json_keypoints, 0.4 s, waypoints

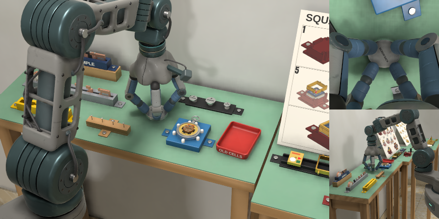R 458 -338 24, 0 1 -100, -3 100 1, 33, tips 0 -27 155, 27 0 156, 0 26 155, -26 0 156. Camera -573 -354 847, 78 0 -63, -4 -100 -5
{"arm": {"points": [457.7, -338.8, 143.8, 458.3, -364.4, 23.6, 457.0, -311.1, 24.0], "thumb": [0.0, -26.8, 155.5], "index": [26.8, 0.0, 156.4], "middle": [0.0, 25.6, 155.5], "ring": [-25.7, 0.0, 156.0]}}

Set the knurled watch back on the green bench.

{"arm": {"points": [457.0, -339.3, 140.8, 458.1, -371.2, 20.5, 456.4, -305.0, 21.2], "thumb": [0.0, -34.4, 157.4], "index": [33.8, 0.0, 157.3], "middle": [0.0, 34.7, 157.5], "ring": [-33.8, 0.0, 157.0]}}
